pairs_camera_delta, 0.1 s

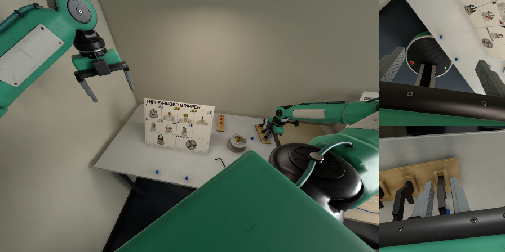R 523 67 837, 0 68 73, -7 73 -68, 26. L -258 -116 432, 0 68 73, 82 -41 39, 110. Base. Camera 707, 0 -68 -73

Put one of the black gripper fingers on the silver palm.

R: position x=-1 y=-1 z=+0 grip=-26 | L: position x=+0 y=+0 z=+0 rotation rx=+0.1 ry=+0.0 rz=+0.0
